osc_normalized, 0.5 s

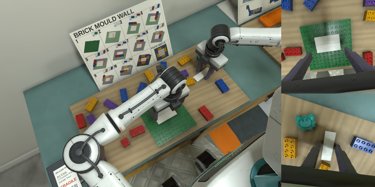R 461 -275 34, 0 0 -100, -100 -3 0, 45. L 392 -1 101, 1 0 -100, -9 -100 0, 100. Base. Camera 206 196 834, 39 -19 -90, -56 -83 -6

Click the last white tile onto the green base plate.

[-0.004, -0.003, -0.009, 0.000, 0.000, 0.000, 0.92, 0.000, 0.000, 0.000, 0.000, 0.000, 0.000, -0.57, 0.000, 0.000, 0.000]
